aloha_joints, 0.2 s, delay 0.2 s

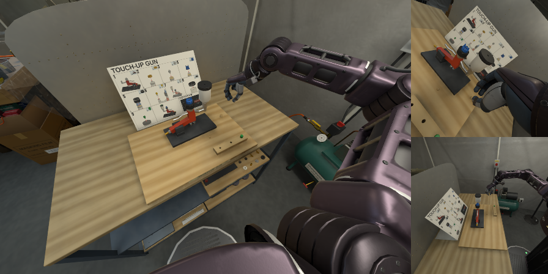R joints 115 68 -108 103 94 -56 10, 518 -264 1069, 1 0 -100, 90 44 0, 8, tips 13 32 102, 19 52 104, 5 52 104, -8 34 55, -18 33 50. Torso joints 665. Base. Camera 124 -27 1381, 61 -20 -77, -31 -95 0
[2.014, 1.179, -1.893, 1.795, 1.645, -0.980, 0.166, 0.09, 0.013, 0.032, 0.102, 0.019, 0.052, 0.104, 0.005, 0.052, 0.104, -0.008, 0.034, 0.055, -0.018, 0.033, 0.050, 0.665, 0.000, 0.000, 0.000]

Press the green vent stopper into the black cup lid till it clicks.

[1.800, 1.348, -1.893, 1.792, 1.849, -0.863, -0.432, 0.25, 0.012, 0.023, 0.105, 0.020, 0.055, 0.105, 0.005, 0.056, 0.106, -0.009, 0.034, 0.055, -0.018, 0.034, 0.050, 0.665, 0.000, 0.000, 0.000]
